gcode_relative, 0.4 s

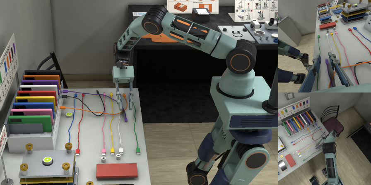R 461 -149 74, -6 79 -61, 100 8 1, 32. Base. Camera 532 1285 1041, -8 -84 -53, -100 7 4

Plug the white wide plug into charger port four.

G91 G1 X2.4 Y12.4 Z4.7 A-0.5 B0.0 C-0.2 S32.0
